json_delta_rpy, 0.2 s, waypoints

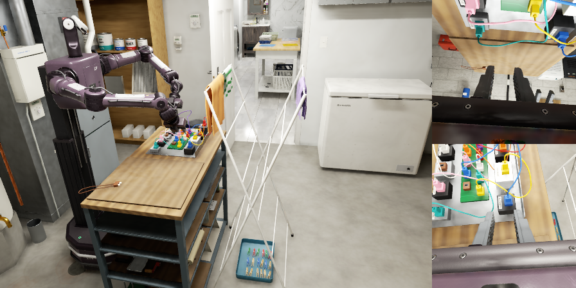R 653 -78 193, 7 70 -71, 100 -9 1, 29. L 532 113 193, -7 -70 -71, 100 -9 0, 29. Base. Camera 1122 -1591 848, -16 89 -43, 99 16 -4

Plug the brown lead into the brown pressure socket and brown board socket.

{"right": {"position": {"x": -0.3, "y": -1.5, "z": 0.4}, "rotation": {"roll": 0.1, "pitch": -0.1, "yaw": 0.0}}, "left": {"position": {"x": -0.9, "y": -1.4, "z": 0.3}}, "base": {"forward": -14.4, "left": -49.7, "turn_left": -0.6}}
